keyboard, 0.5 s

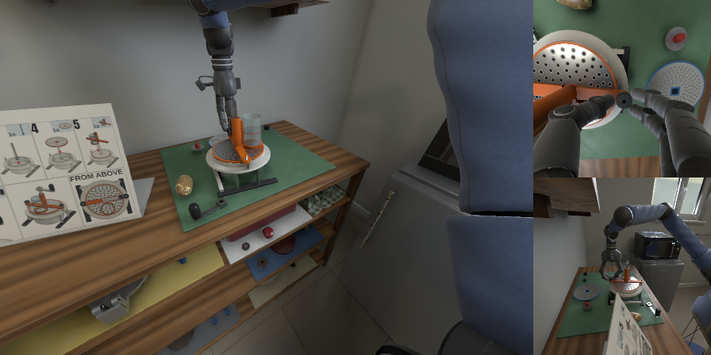R -131 242 614, 0 100 0, -41 0 91, 24, tips 0 -23 177, 15 24 178, -15 22 177. Base. Camera 386, 0 61 79, 100 0 0

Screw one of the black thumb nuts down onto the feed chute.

> d1 r2 q32 z11 thumb 0 -6 0 index 0 4 0 middle 0 6 0
